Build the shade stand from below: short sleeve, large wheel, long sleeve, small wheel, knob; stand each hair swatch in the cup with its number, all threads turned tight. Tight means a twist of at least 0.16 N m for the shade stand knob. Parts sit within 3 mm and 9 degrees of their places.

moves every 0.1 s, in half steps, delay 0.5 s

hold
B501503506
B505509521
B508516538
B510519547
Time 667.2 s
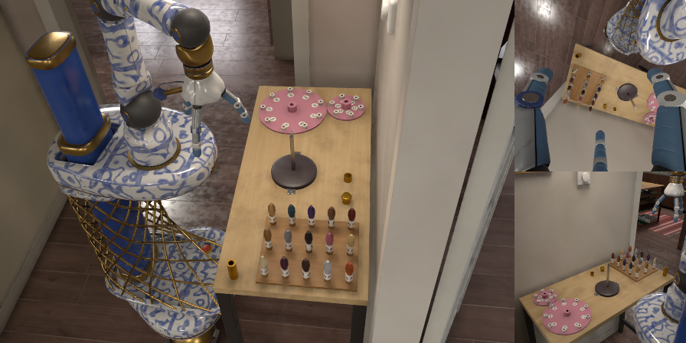C547 R457711479500600500529500596142t500418647i571541647m429541647e404663538

B509518544
B506512529
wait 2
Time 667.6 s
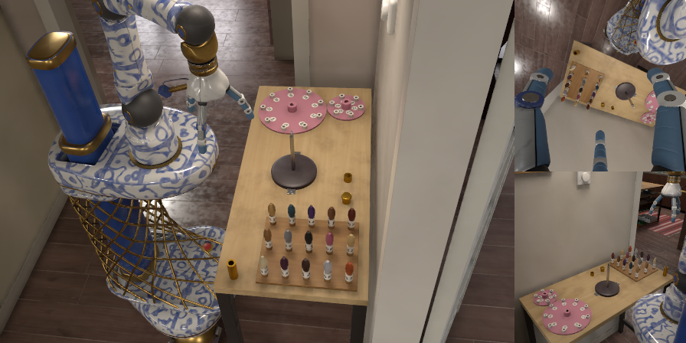C547 R461711483500600500526500597142t500418647i571541647m429541647e405663540

hold
hold
hold
hold
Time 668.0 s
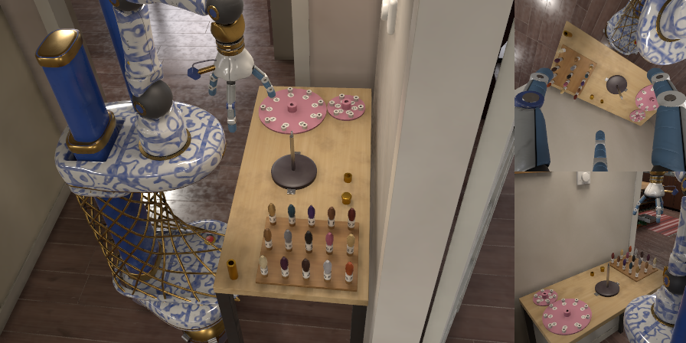C547 R473711498499600500515500599142t500418647i571541647m429541647e412663548

R509508502500502500500t500502500i498499500m502499500
R519518509500506500500t500508500i494496500m507496500
R536536517500510500500t500512500i490494500m510494500
R552552523500516500500t500511500i491495500m509495500
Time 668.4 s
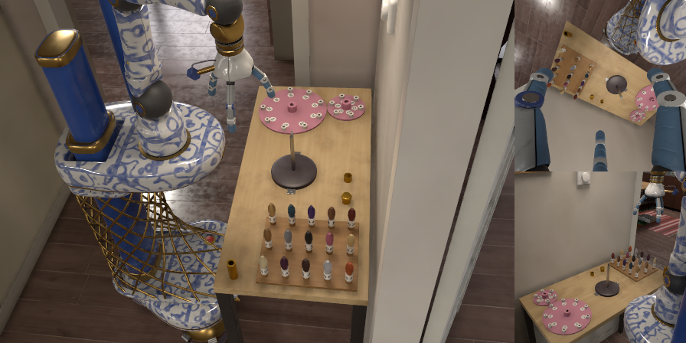C547 R472711497500600500515500599142t500418647i571541647m429541647e411663548

R562566527500520500500t500508500i491495500m509495500
R567574531500520500500t500506500i491495500m509495500
R568576532501520499500t500505500i491495500m509495500
R571576532500522497500t500505500i491495500m509495500
R569576531500522497500t500507500i491495500m509495500
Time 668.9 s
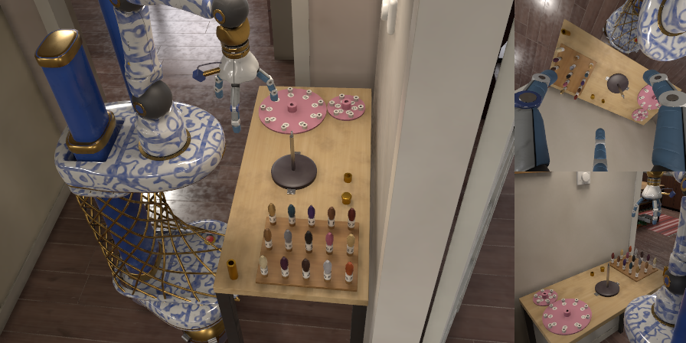C547 R476715499499600500519500598132t500426647i564537647m436537647e413663547

R571574532500522497500t500508500i491495500m509494500
R571574532501522499500t500508500i490494500m510494500
R572574530500522500500t500508500i490494500m510494500
R572574530499522499500t500508500i490494500m510494500
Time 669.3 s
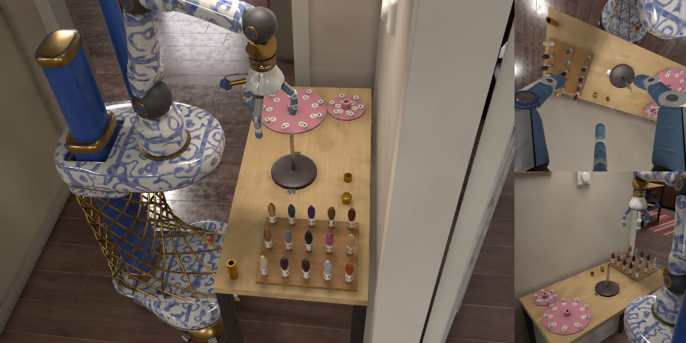C547 R490730505499600500533500594108t500436647i553530647m447530647e420665544

R572574530500522497500t500508500i489494500m511494500
R571574532500520497500t500510500i489494500m511494500
R572572530500520497500t500512499i495497499m505497499
R574572532500522497500t500513499i495497499m505497499
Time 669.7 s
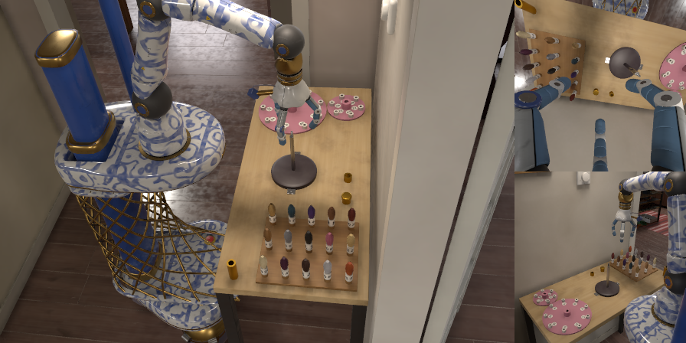C547 R505746511499600500548500588085t500445647i542524647m458524647e432668541

R574572532500522497500t500512500
R571576529500522497500t500506498i489493496m511494496
R564580525501522499500t500501500i499499500m501499500
R546590518501522499500t500502500i499500500m501500500
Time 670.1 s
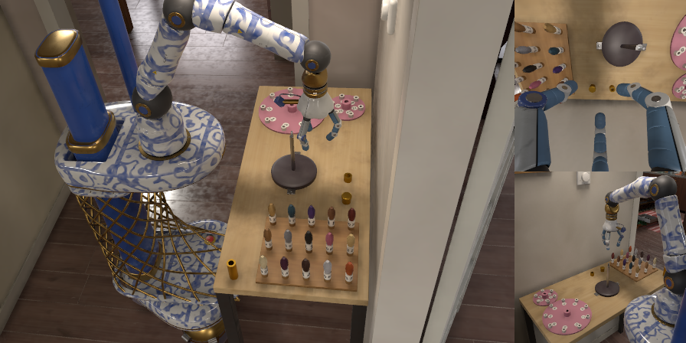C547 R520762518499600500561501579059t500456647i529517647m471517647e446674538

R527598511499522499500t500513496i489494495m512493495
R512596505499520499500t500500501i502501501m498501501
R503586500500516497500t500498501m495503502
R500562497500510497500
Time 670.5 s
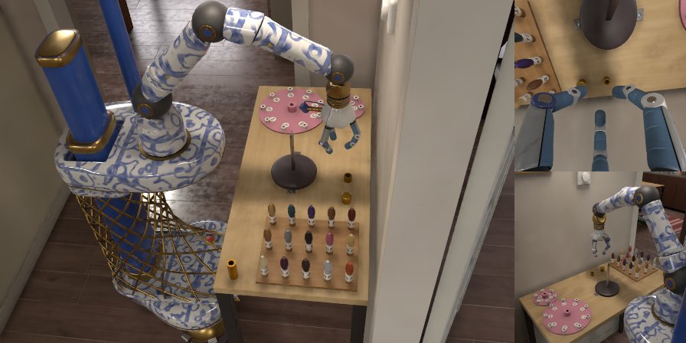C547 R535777525499600500573501568039t500470646i523513646m477513646e462684539

R500538497
R500518500500502500500
R500506500
hold
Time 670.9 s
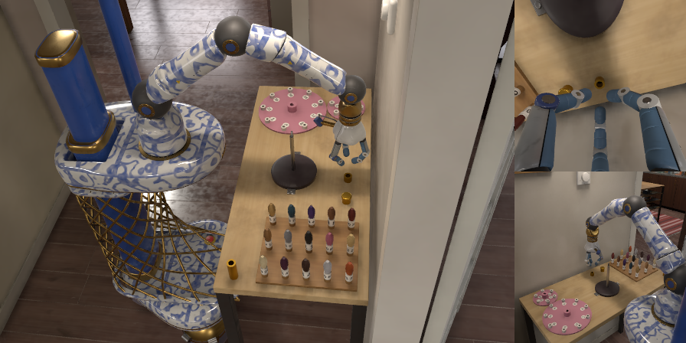C547 R542797528499600500583501556024t500477644i517510643m484509643e472695540

hold
R501506499
R503514497
R503520497
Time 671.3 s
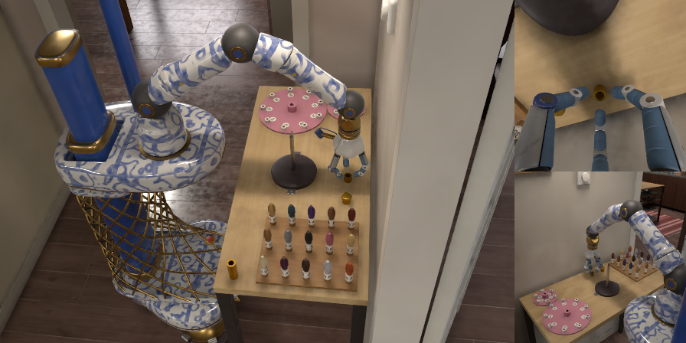C547 R542807528500600500585500552039t500472646i524513646m476514646e475700539

R501522499t500502500i498499500m502499500
R500516500t500504500i496498500m504498500
R500510500
Rt500504500i496498500m504498500
